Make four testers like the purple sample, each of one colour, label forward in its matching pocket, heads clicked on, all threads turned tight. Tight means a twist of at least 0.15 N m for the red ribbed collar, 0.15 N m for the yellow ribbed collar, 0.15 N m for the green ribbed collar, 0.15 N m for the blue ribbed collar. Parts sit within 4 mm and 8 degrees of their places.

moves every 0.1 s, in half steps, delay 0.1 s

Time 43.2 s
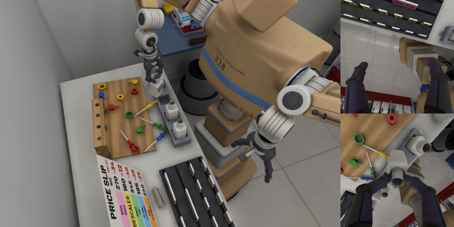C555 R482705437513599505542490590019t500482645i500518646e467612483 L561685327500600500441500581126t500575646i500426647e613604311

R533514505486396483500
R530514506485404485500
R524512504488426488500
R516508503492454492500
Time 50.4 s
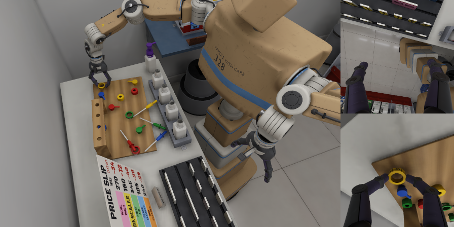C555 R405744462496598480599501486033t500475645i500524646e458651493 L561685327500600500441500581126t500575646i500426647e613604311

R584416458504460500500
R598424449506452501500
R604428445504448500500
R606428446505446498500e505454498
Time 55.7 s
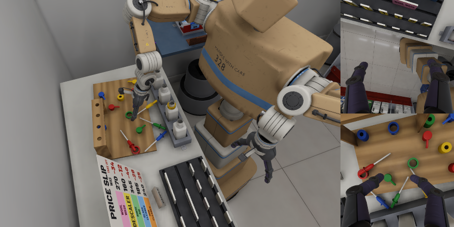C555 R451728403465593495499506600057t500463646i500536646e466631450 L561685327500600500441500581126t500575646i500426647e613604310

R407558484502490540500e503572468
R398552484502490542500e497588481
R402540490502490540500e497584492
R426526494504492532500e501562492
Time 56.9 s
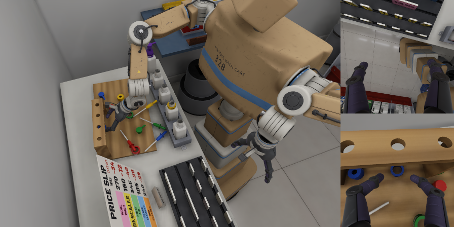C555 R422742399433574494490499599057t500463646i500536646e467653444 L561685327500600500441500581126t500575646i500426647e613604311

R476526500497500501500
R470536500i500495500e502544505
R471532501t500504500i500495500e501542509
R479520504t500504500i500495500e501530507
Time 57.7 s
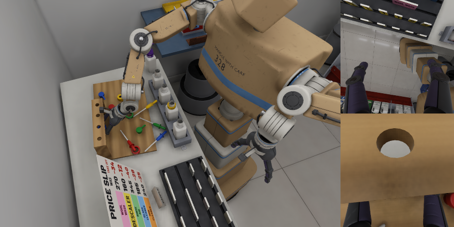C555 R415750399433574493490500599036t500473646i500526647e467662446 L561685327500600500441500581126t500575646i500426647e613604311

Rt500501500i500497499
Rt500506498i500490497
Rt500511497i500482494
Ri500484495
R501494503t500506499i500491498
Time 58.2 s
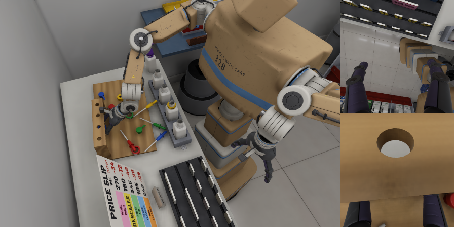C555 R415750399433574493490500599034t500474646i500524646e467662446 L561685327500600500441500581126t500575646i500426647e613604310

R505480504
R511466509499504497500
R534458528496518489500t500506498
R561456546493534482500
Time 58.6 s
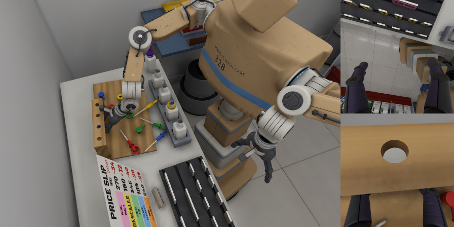C555 R417745400434575494492501600034t500473646i500524646e465657448 L561685327500600500441500581126t500575646i500426647e613604310

R581452559491546476500t500508498i500489497e492460509
R591446567491556476500t500509497i500486496e498436495
R589438571494562478500t500511497i500484495e507420488 Le496500500
R587430570498564480500t500512496i500482494e514410488
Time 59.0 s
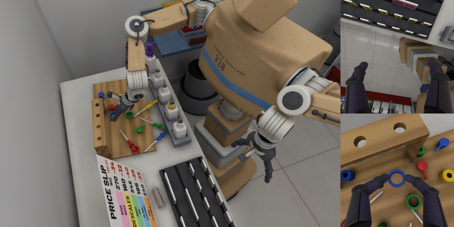C555 R437733414449586510533508594033t500474646i500524646e464645450 L561685327500600500441500581126t500575646i500426647e613604311

R586426569502564481500t500514496i500480493e520410489
R586424569505566483500i500479492e527406492
R586430569507566488500e534410491
R592436574510570491500e538416492
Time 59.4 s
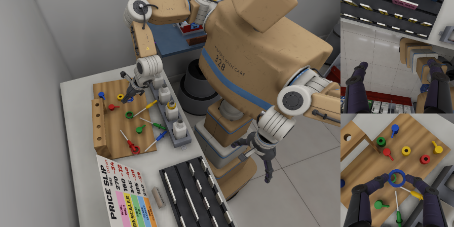C555 R453720427466590528568503574033t500474646i500524646e469624449 L561685327500600500441500581126t500575646i500426647e613604311

R595452578516570494500e539430491
R598466581519570495500e536446492
R602480583522568499500e518478495
R602494581523564501500e494510499
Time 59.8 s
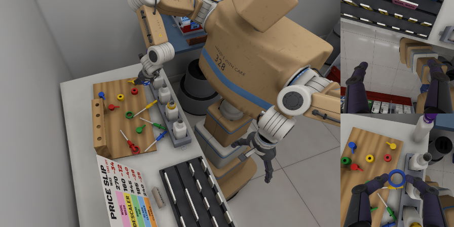C555 R473711444487586549595496532033t500474646i500524646e475613449 L561685327500600500441500581126t500575646i500426647e613604311

R597504579524558504500e483530499
R592510574525554507500e479538498
R571508557521540507500
R547504538515526504500
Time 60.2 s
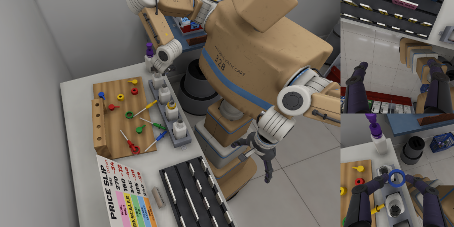C555 R494712460506576565600500490033t500474646i500524646e472619449 L561685327500600500441500581126t500575646i500426647e613604311

R524502519508514501500
R509500508t500510497i500487496
Rt500506498i500492498
R503498503501500498500
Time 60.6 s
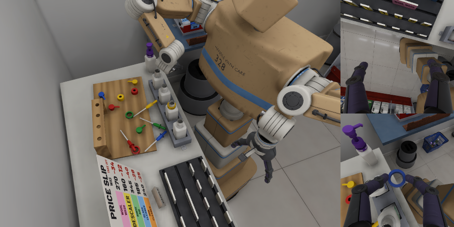C555 R497713462510574567599501484033t500474646i500524646e471621449 L561685327500600500441500581126t500575646i500426647e613604311

B501500500
B506497499
B516492498
B525486497
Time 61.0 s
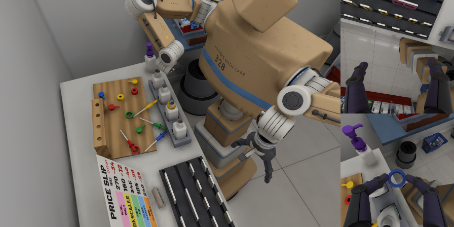C555 R497712462510573567599501484034t500474645i500524646e467621448 L560685327500600500441499581126t500575646i500426647e609604310

B530484496
B531484496
B525487497
B515492498
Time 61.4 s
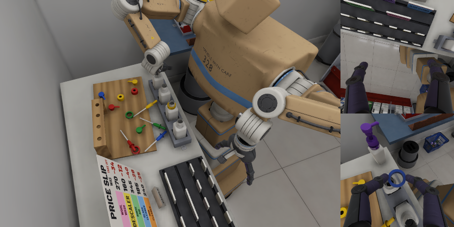C555 R481713461511573567599500483034t500474645i500524646e454621447 L543685325500600500442500582126t500575646i500426647e594604308

hold
hold
hold
hold
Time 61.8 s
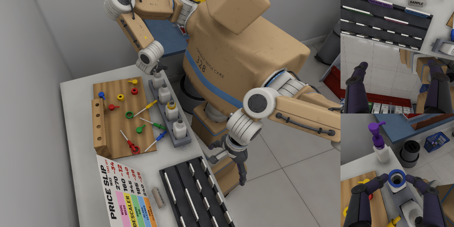C555 R480712461511574567599501483034t500474645i500524646e453621448 L542684325500600500442500582126t500575646i500426647e593604307

hold
hold
hold
hold
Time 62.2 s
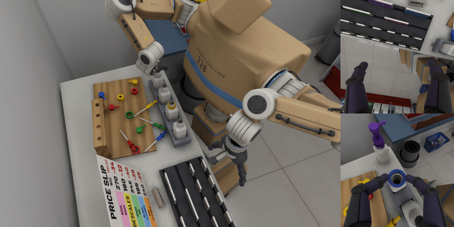C555 R480713461511573567599500483034t500474645i500524646e453621447 L541685324500600500442500582126t500575646i500426647e593604307

R503508503
R503520503
R501532503
R501540503
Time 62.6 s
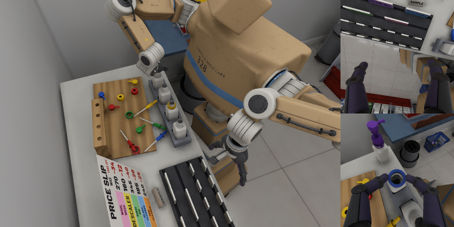C555 R480716461511573567599500483034t500474645i500524646e452625446 L542685324500600500442500582126t500575646i500426647e593604307

R502536505
R503526503t500505499i500494499
R501514503t500502500i500498500
R501508503t500499500i500501500
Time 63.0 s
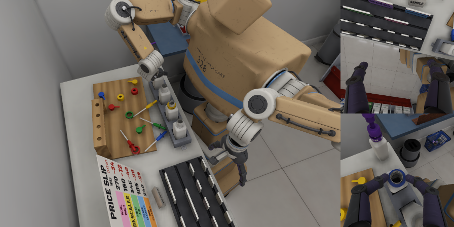C555 R480723461511573567599500483035t500473646i500525647e451630444 L542685324500600500442500582126t500575646i500426647e593604307

Rt500497500i500503500
Rt500495500i500505500
Rt500492500i500508500
Rt500495500
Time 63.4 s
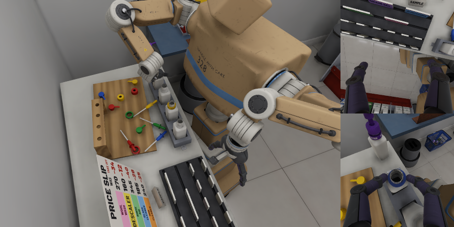C555 R480724461511573567599501483042t500470646i500528647e451631444 L542685324500600500442500582126t500575646i500426647e593604307

hold
R500496500 L502496505
R498486490 L508486512
R497472477499502502500 L514472523
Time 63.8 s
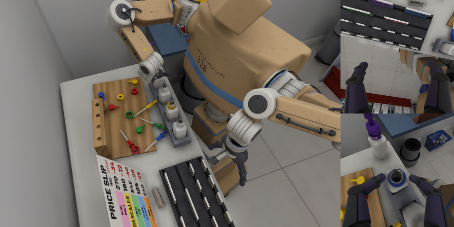C555 R480723460511573567599500483051t500466646i500534647e452630443 L542684325500600500442500582126t500575646i500426647e593603308

R490454452496510509500 L523458534
R481444429495520517500t500505500i500495500e532444486 L528450542
R470450407488542534500e539438486 L529446545
R463462395481564549500i500495500e531452494 L528448542
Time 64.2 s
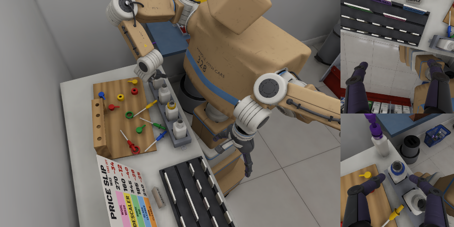C555 R477714448511577563595509471048t500468646i500532647e458619441 L547675332500600500442500582126t500575646i500426647e599599312

R457472392478576551500t500504500i500495500 L522456535
R455480387476586551500t500501500i500498500 L517464531
R456498390474590545500t500506499i500491498 L509480519
R455516391474594541500t500502500i500496499
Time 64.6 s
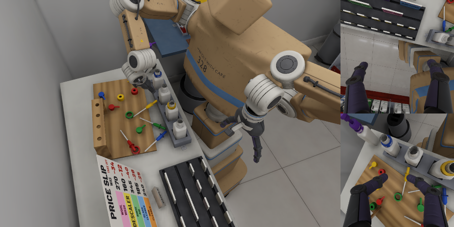C555 R466709420511591540548530417037t500472646i500527646e459617440 L551667338500600500442500582126t500575646i500426647e603596315

R455538391473598536500t500508498i500488497
R460554400472598529500t500502500i500497500
R462566405473598521500t500499501i500503502e477568492
R464572413474596515500i500506502e483574488
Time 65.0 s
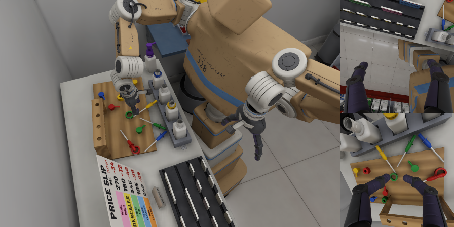C555 R458718399510598517483519403025t500478645i500519645e456629437 L551667338500600500442500582126t500575646i500426647e603596315

R465576413474594510500i500505501
R468572423474586504500
R476554444480564500500
R485534465487542501500
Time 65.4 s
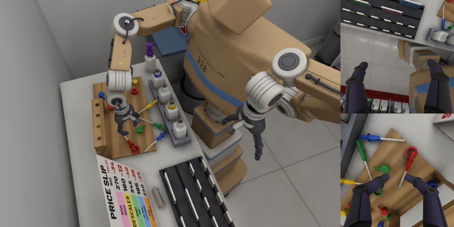C555 R451733381510599495427503432033t500475646i500525646e455644435 L551667338500600500442500582126t500575646i500426647e603596315

R496516485491520501500
R501506498
R500500504
hold
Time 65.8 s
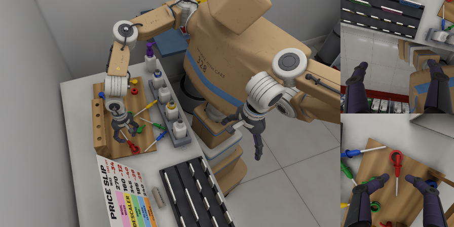C555 R450736377508599489418501442034t500475646i500525646e454646435 L551667338500600500442500582126t500575646i500426647e603596315

R501500503
R501510503
R502522501t500505500i500495500
R503538499
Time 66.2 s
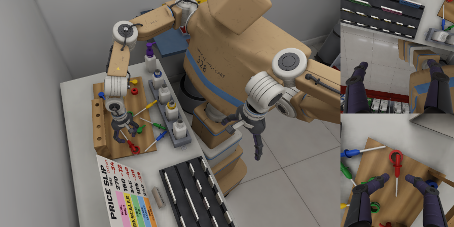C555 R450738377508599489419500442034t500475646i500525646e454648435 L551667338500600500442500582126t500575646i500426647e603596315

R504550500499500502500t500505500
R504540500t500505500i500495500
R503526499t500505500i500495500
R501512503t500505500i500495500
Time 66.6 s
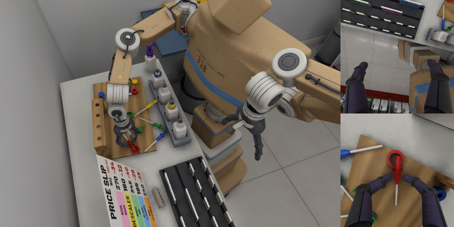C555 R450747376508599489419500442021t500481646i500519646e456654432 L551667338500600500442500582126t500575646i500426647e603596315

Rt500505500i500495500
Rt500505500i500495500
R501498503t500501500i500499500
Rt500506497i500491496
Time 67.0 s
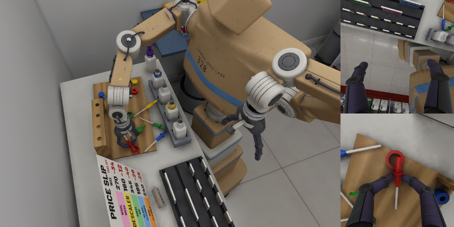C555 R450748376508599489419500442013t500486647i500516647e456655432 L551667338500600500442500582126t500575646i500426647e603596315

Rt500511494i500482492
Rt500515493i500478489
hold
Ri500478490
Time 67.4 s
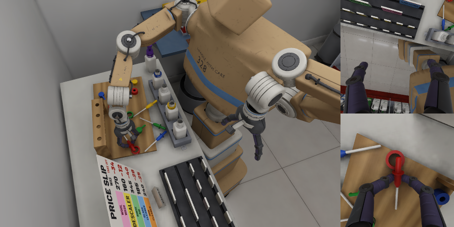C555 R450749376508599489419500442010t500487645i500514646e456655432 L551667338500600500442500582126t500575646i500426647e603596315

hold
R500496504
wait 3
R502478505
R501460507
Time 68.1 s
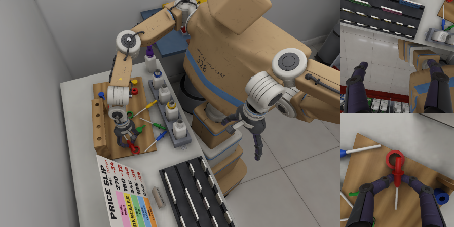C555 R450748376508599489419500442010t500487645i500514646e456654433 L551667338500600500442500582126t500575646i500426647e603596315

R494448515
R488446523502500501500
R480466537e481470524
R476494546504500502500
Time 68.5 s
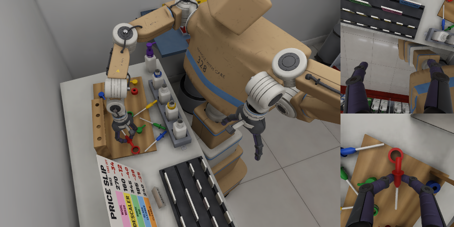C555 R447738381507599489419499442010t500487645i500514646e452647438 L551667338500600500442500582126t500575646i500426647e603596315

R469510552504500502500
R466514553504500502500
R470512550504500502500
R476508540
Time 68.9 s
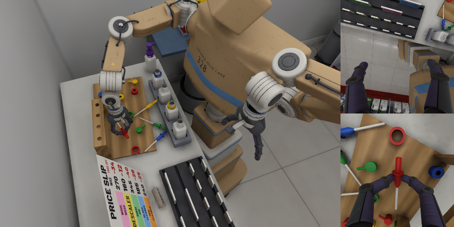C555 R441740390506599492419500442010t500487645i500514646e448647445 L551667338500600500442500582126t500575646i500426647e603596315

R488504523
hold
hold
hold
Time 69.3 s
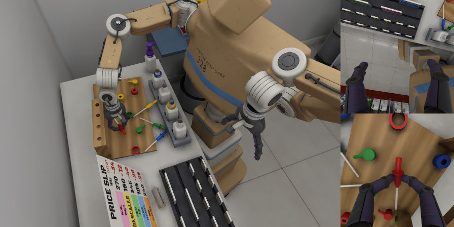C555 R439741394506600492419500442010t500487645i500514646e447648447 L551667338500600500442500582126t500575646i500426647e603596315

hold
R502510501499500502500
R504524500501498503500
R504530502
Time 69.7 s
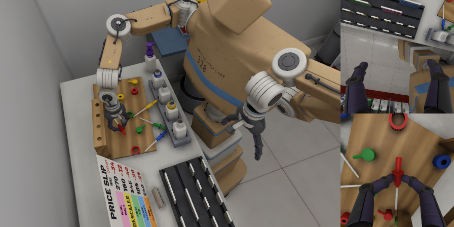C555 R439743393505600492419500442010t500487645i500514646e447650446 L551667338500600500442500582126t500575646i500426647e603596315

R502526501
R502514501
hold
hold
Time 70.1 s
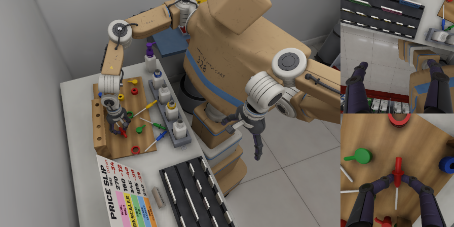C555 R439748393505600493419500441010t500487645i500514646e448652445 L551667338500600500442500582126t500575646i500426647e603596315

R501498503
R501500503
R503504503
R503504503
R501504503
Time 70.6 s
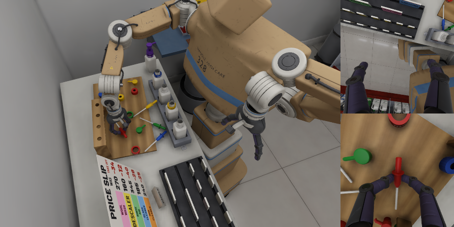C555 R439749393505600493419500441010t500487645i500514646e448653445 L551667338500600500442500582126t500575646i500426647e603596315

R501504503
R501504503
R501498503
hold
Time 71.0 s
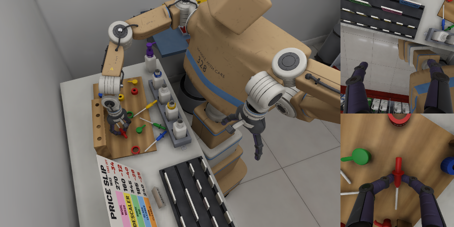C555 R439750393505600493419500441010t500487645i500514646e448653445 L551667338500600500442500582126t500575646i500426647e603596315

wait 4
Rt500510496i500485494
Rt500503499i500495499
Rt500499500i500501500
Rt500496500i500503500
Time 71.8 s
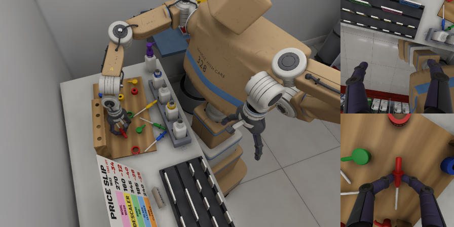C555 R439750393505600493419500441011t500487645i500515646e448653445 L551667338500600500442500582126t500575646i500426647e603596315

Rt500494500i500505500
Rt500490500i500509500
Rt500490500i500510500
Rt500491501i500509501
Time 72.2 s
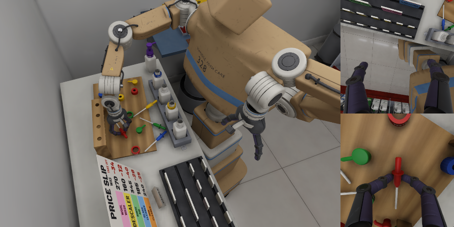C555 R439750393505600493419500441027t500478645i500522646e448653445 L551667338500600500442500582126t500575646i500426647e603596315

Rt500494501i500507501
Ri500502500
Rt500506499i500490498
Rt500513496i500481494
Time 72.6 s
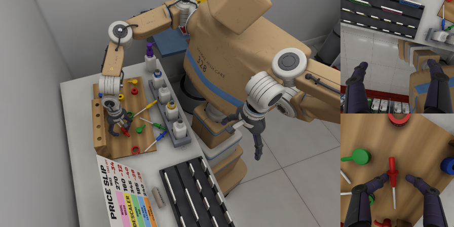C555 R439750393505600493419500441036t500473646i500526646e448653445 L551667338500600500442500582126t500575646i500426647e603596315

Rt500516495i500477492
Rt500513496i500483494
R501496503t500492503i500512504
Rt500491503i500515505
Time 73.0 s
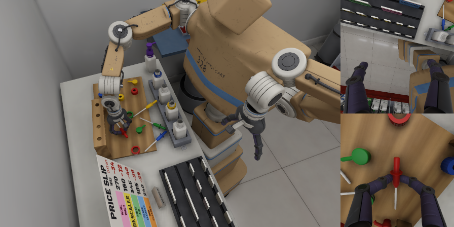C555 R439750393505600493419500441012t500484643i500512643e448653445 L551667338500600500442500582126t500575646i500426647e603596315

R501488503t500490503i500517505
R501474503498500499500t500496502i500507502
R510464491t500488500i500512500
R521462476497500497500t500489499i500510499
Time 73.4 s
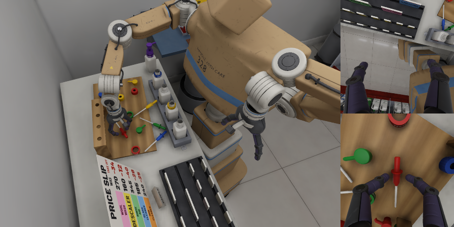C555 R439746393505600492419499441036t500474647i500527648e447651445 L551667338500600500442500582126t500575646i500426647e603596315

R535466459493500495500
R545470445492500494500
R548476438492500494500t500499500
R549480436492500492500
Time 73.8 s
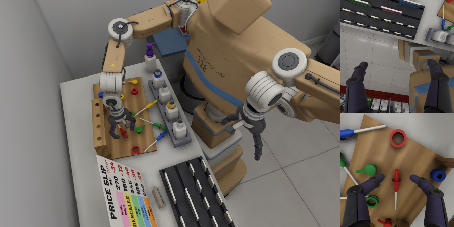C555 R447740383508599488419499441056t500463646i500536647e451649440 L551667338500600500442500582126t500575646i500426647e603596315

R543486446492500494500
R534492462493500495500
R519496482
R507496494
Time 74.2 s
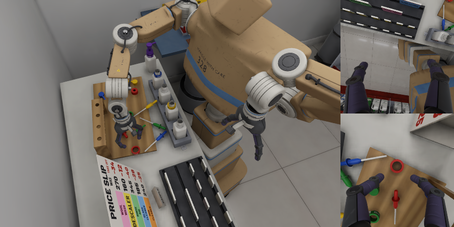C555 R455738372512598484419500441057t500463646i500537647e455650434 L551667338500600500442500582126t500575646i500426647e603596315

hold
hold
R502500505
R503508503
R504520500t500505500i500495500
